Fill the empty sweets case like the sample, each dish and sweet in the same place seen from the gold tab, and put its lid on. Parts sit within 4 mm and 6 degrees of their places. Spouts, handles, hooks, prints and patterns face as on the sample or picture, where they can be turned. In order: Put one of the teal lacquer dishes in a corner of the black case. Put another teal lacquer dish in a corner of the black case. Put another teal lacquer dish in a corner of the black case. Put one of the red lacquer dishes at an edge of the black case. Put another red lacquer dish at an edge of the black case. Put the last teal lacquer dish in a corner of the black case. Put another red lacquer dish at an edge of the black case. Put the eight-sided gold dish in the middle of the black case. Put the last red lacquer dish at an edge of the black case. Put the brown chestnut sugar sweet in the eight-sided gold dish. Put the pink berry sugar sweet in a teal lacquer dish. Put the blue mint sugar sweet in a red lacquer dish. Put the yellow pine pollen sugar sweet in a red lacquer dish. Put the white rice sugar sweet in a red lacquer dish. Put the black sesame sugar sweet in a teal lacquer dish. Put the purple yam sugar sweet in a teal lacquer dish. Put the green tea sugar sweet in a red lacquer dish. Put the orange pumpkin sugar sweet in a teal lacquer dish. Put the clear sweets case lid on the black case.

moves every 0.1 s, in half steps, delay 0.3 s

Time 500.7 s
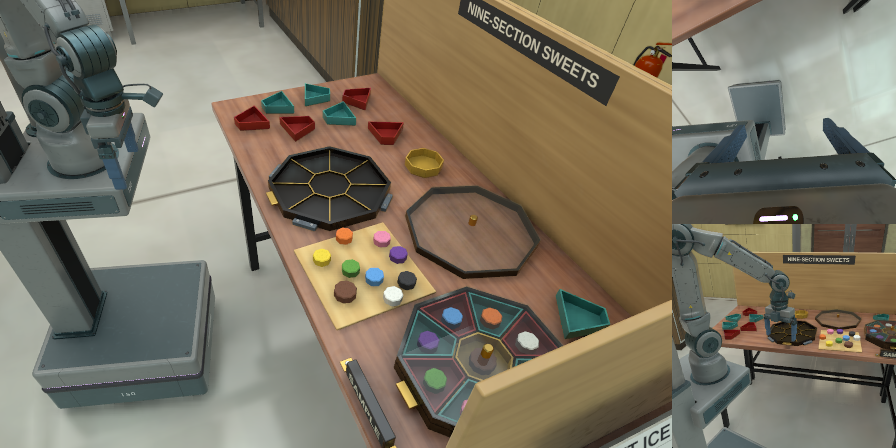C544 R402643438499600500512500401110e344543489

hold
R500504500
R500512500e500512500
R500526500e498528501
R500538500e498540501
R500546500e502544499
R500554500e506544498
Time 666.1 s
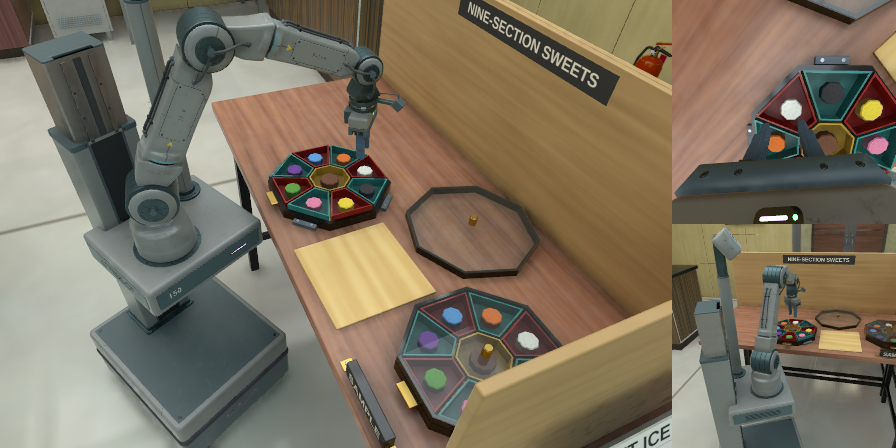C544 R525677503506600500473502404039e441593474

R586500431498488491500
R585500434498486491500
R583500433498486491500
R583500433498488491500
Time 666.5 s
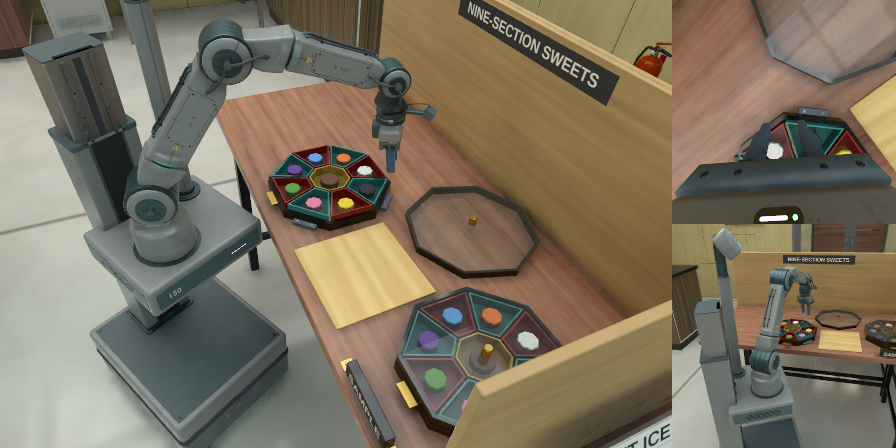C544 R542677489511599500482502402039e450598471

R584500435498488491500
R585500434498486491500
R581500435500486493500
R576502438498488491500
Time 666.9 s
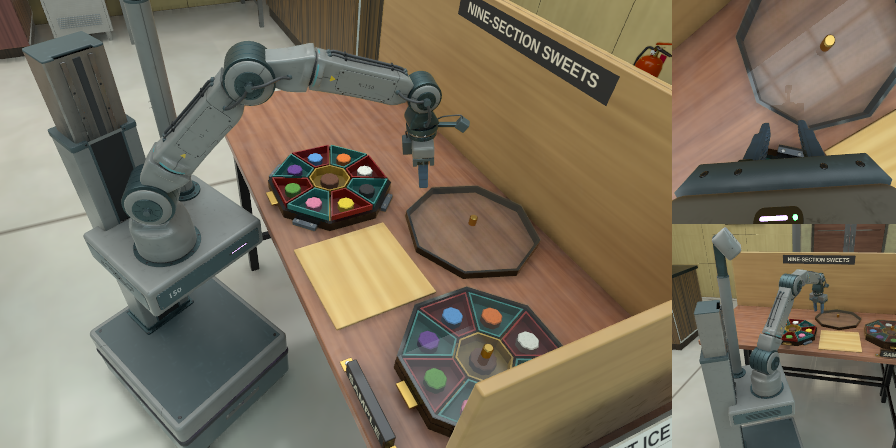C544 R560677474517599500492501400039e462606466

R568508447498488491500
R555510456498488491500
R540512470500490493500
R526510481499494496500
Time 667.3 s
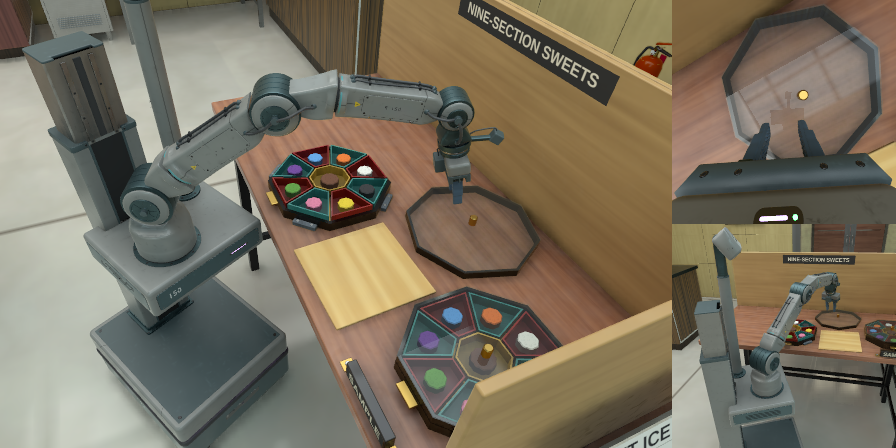C544 R577678461522598501502501400039e474618460

R514506489500496497500
R508502494
R505500496
hold
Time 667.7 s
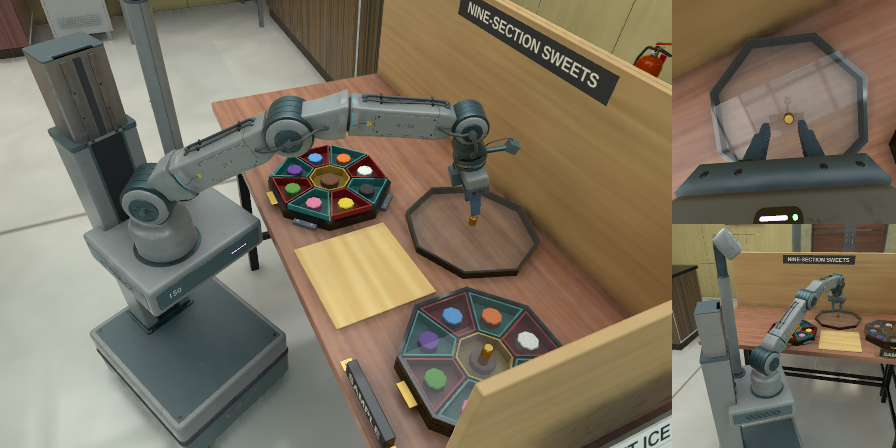C544 R584680455525597502508500400039e481628456

hold
hold
R502524496
R505548494
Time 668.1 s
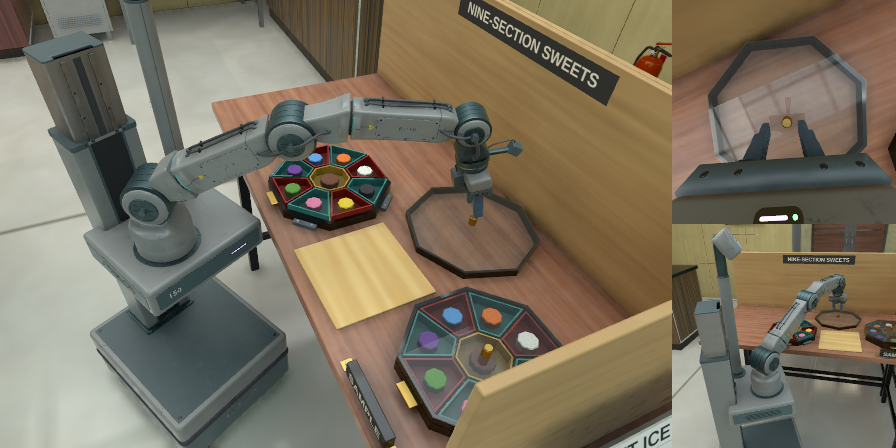C544 R585680455526597503509501400039e482630455

R505550494498500501500
R503532498
R500518500
R499512498
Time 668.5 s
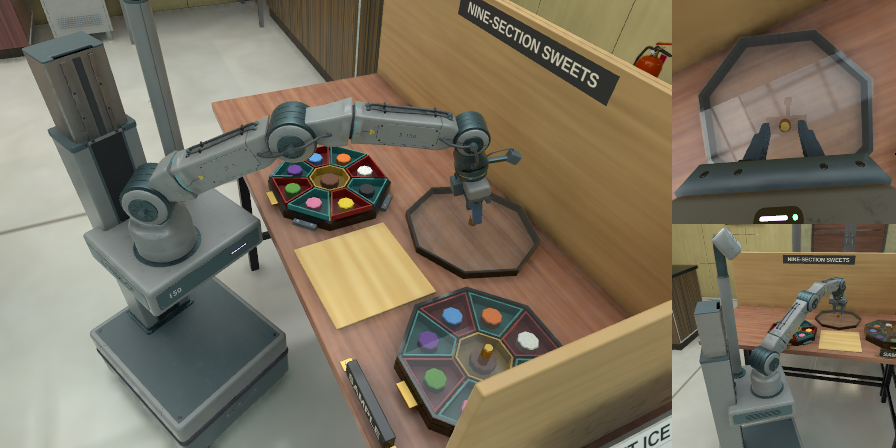C544 R586686454526597503509500400039e483631455

hold
hold
hold
R500500500500500500461
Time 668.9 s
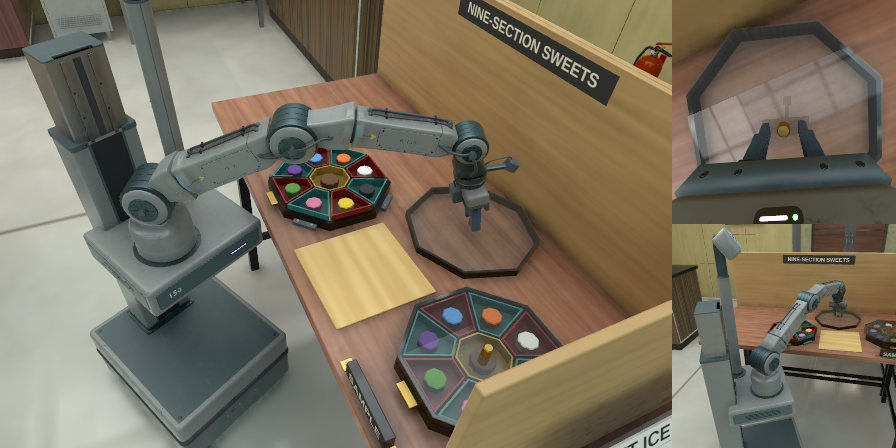C544 R586690454526597502509500400039e483632455

hold
hold
hold
hold
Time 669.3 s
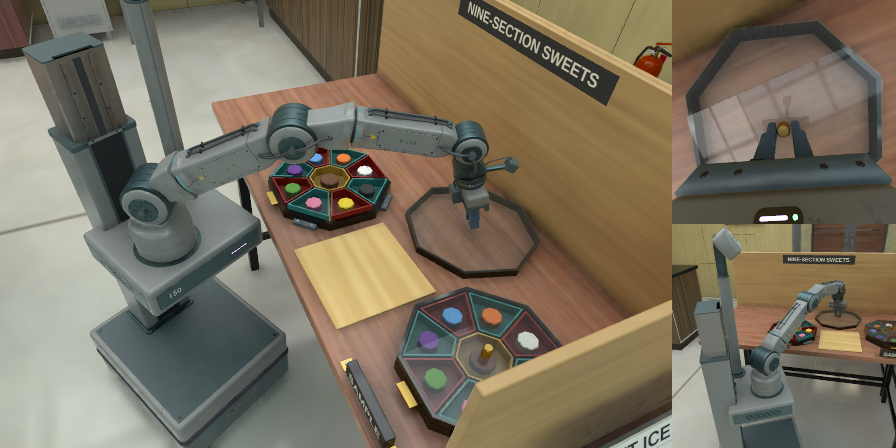C544 R586690454526597502509500400017e483632455

R500500500
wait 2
R500476500
R498454501
R491438504499498498500
R479438508500496497500
R462448516502494499500
R444458522500492500500
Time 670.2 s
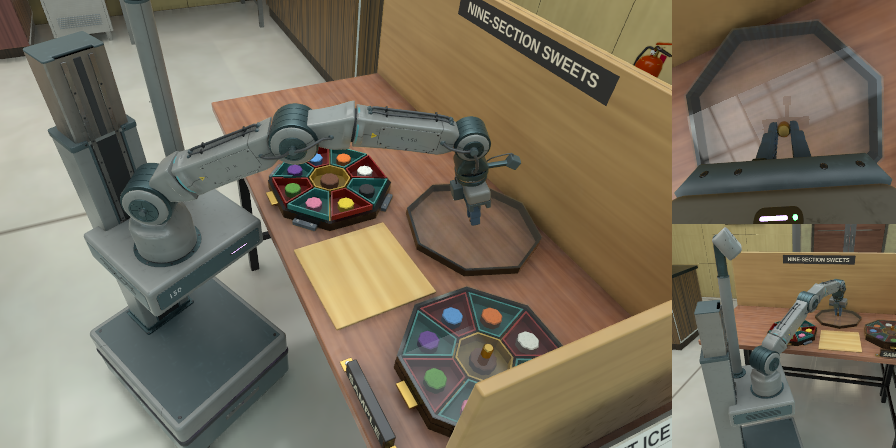C544 R586687454525597502509500400017e483632455

R428472531500492500500
R416480538500492500500
R407488539500492500500
R404494542501490502500
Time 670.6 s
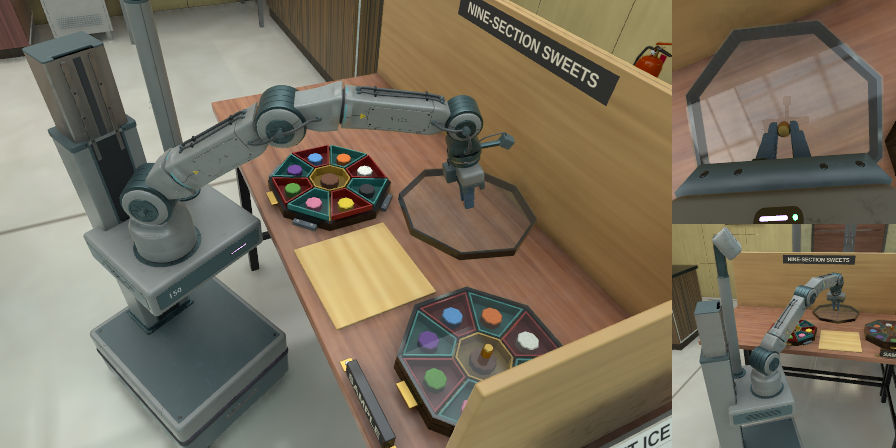C544 R579677457526597503513500401017e476620456

R404496542501490502500
R404496542498492501500
R401496541498492501500
R401496541501490502500
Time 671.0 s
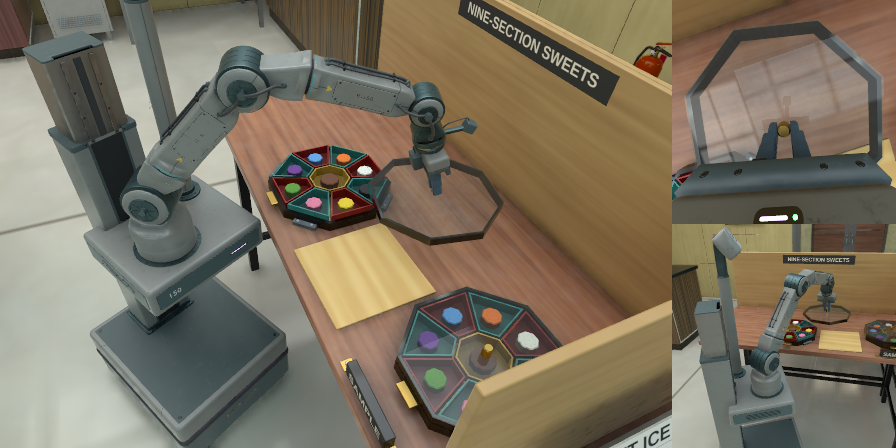C544 R560674465526596505519500402017e458603458

R403496540501490502500
R404496542500492500500
R404496542500492500500
R404498542501490502500
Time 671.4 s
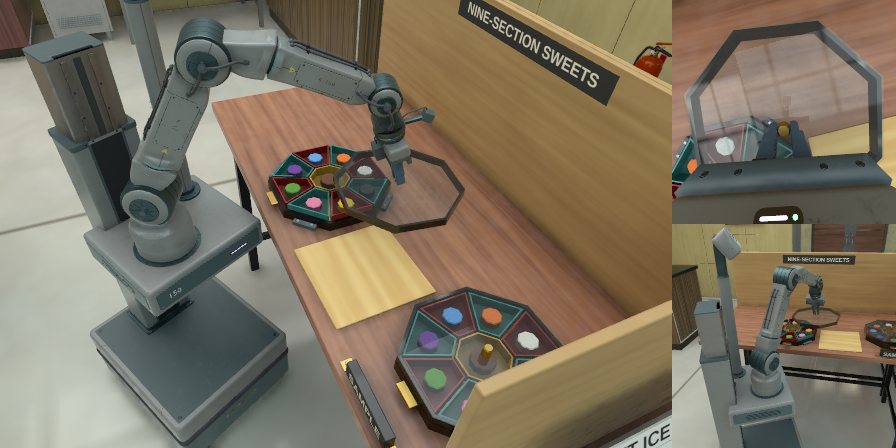C544 R540674474525597507526500403017e441592460

R409498538501490502500
R416500535500490500500
R430504530500492500500
R445506524500492500500
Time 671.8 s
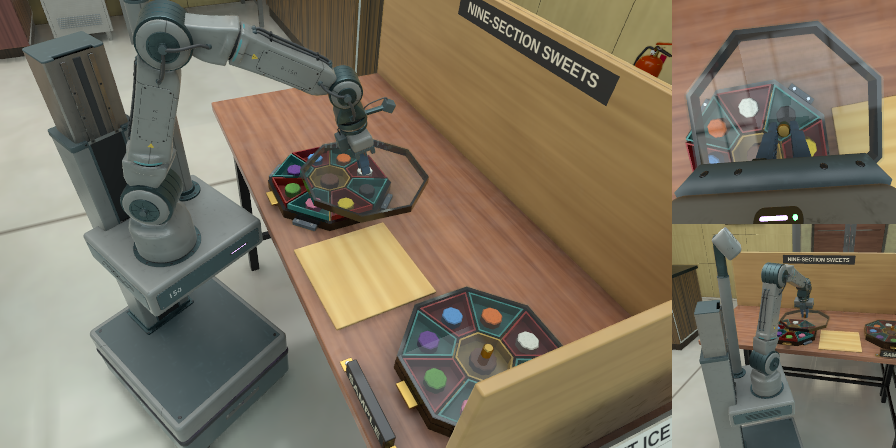C544 R520675483525597508532500405017e425586462

R465506516
R477504510498496501500
R491504504
R496504501
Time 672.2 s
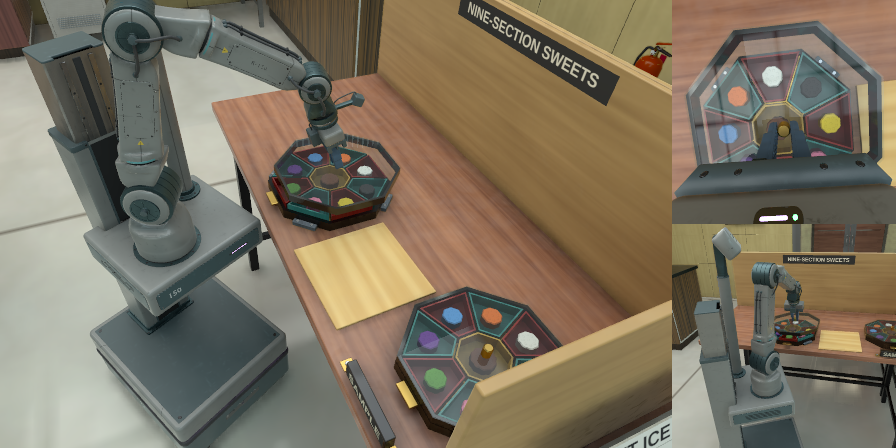C544 R505676489524596510538500407017e413583463

hold
hold
hold
R500506500502500499500
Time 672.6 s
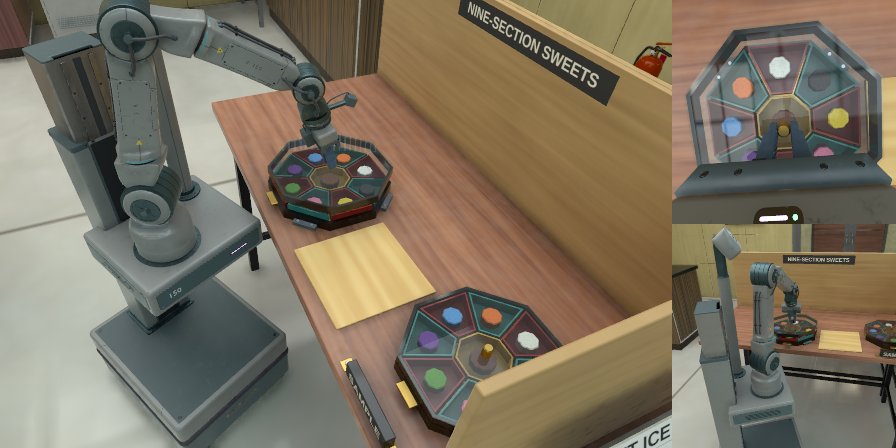C544 R502677491524597510540499408017e411583463

R497516500
R497524500
R497524500
R499520498
R499514498
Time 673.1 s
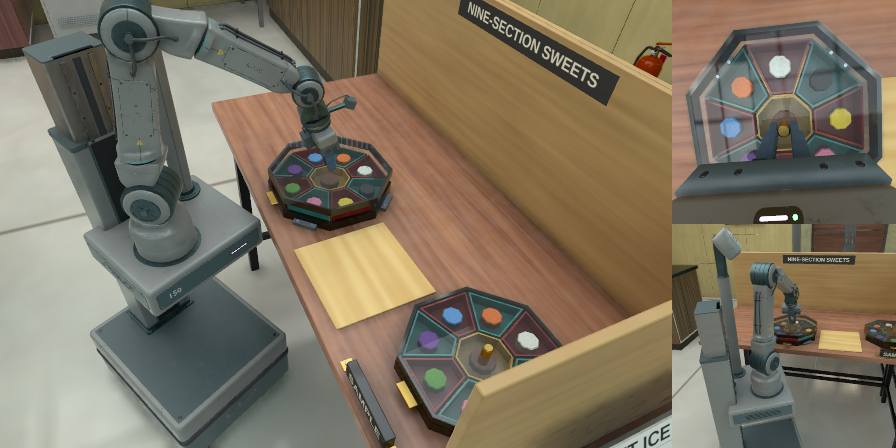C544 R502679491524597510540500408017e412583463

hold
hold
hold
R500502500500502500522
